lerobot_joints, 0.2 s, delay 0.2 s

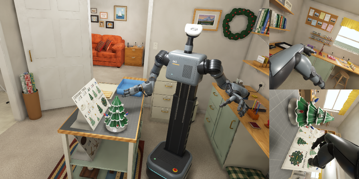R joints -36 31 -20 128 -61 -62 26, 378 -386 169, 19 -86 -46, 98 12 18, 19, tips 17 21 123, 26 71 125, 6 44 75, -13 40 66. L joints -52 17 45 140 -112 29 -136, 369 419 339, 83 -33 -46, -47 -86 -22, 96, tips 17 13 122, 29 -106 123, 6 -107 125, -18 -107 121. Torso joints 797. Base. Camera 1453 450 836, -75 -51 -41, -58 81 5
{"right_j1.pos": -36.2, "right_j2.pos": 31.5, "right_j3.pos": -19.5, "right_j4.pos": 128.0, "right_j5.pos": -61.5, "right_j6.pos": -61.7, "right_j7.pos": 26.4, "right_grip.pos": 20, "right_thumb_x.pos": 17.2, "right_thumb_y.pos": 21.4, "right_thumb_z.pos": 123.4, "right_index_x.pos": 25.7, "right_index_y.pos": 70.9, "right_index_z.pos": 124.7, "right_middle_x.pos": 5.6, "right_middle_y.pos": 43.6, "right_middle_z.pos": 74.5, "right_ring_x.pos": -13.1, "right_ring_y.pos": 40.3, "right_ring_z.pos": 66.4, "left_j1.pos": -51.9, "left_j2.pos": 17.1, "left_j3.pos": 44.6, "left_j4.pos": 140.2, "left_j5.pos": -112.1, "left_j6.pos": 28.9, "left_j7.pos": -136.3, "left_grip.pos": 100, "left_thumb_x.pos": 16.8, "left_thumb_y.pos": 12.6, "left_thumb_z.pos": 122.0, "left_index_x.pos": 29.1, "left_index_y.pos": -106.0, "left_index_z.pos": 123.5, "left_middle_x.pos": 5.6, "left_middle_y.pos": -106.9, "left_middle_z.pos": 124.6, "left_ring_x.pos": -18.0, "left_ring_y.pos": -107.0, "left_ring_z.pos": 121.0, "t1.pos": 797.3, "forward.pos": 0.0, "left.pos": 0.0, "turn_left.pos": 0.0}

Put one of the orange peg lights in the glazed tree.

{"right_j1.pos": -40.6, "right_j2.pos": 29.6, "right_j3.pos": -4.8, "right_j4.pos": 124.6, "right_j5.pos": -51.9, "right_j6.pos": -62.6, "right_j7.pos": 34.1, "right_grip.pos": 20, "right_thumb_x.pos": 17.3, "right_thumb_y.pos": 21.3, "right_thumb_z.pos": 123.4, "right_index_x.pos": 25.8, "right_index_y.pos": 70.9, "right_index_z.pos": 124.6, "right_middle_x.pos": 5.6, "right_middle_y.pos": 43.9, "right_middle_z.pos": 73.8, "right_ring_x.pos": -13.2, "right_ring_y.pos": 40.3, "right_ring_z.pos": 66.5, "left_j1.pos": -51.9, "left_j2.pos": 17.0, "left_j3.pos": 44.7, "left_j4.pos": 140.4, "left_j5.pos": -112.3, "left_j6.pos": 29.1, "left_j7.pos": -136.1, "left_grip.pos": 100, "left_thumb_x.pos": 16.8, "left_thumb_y.pos": 12.6, "left_thumb_z.pos": 122.0, "left_index_x.pos": 29.1, "left_index_y.pos": -105.9, "left_index_z.pos": 123.5, "left_middle_x.pos": 5.6, "left_middle_y.pos": -106.9, "left_middle_z.pos": 124.6, "left_ring_x.pos": -18.0, "left_ring_y.pos": -107.0, "left_ring_z.pos": 121.0, "t1.pos": 796.9, "forward.pos": 0.0, "left.pos": -0.1, "turn_left.pos": 0.0}
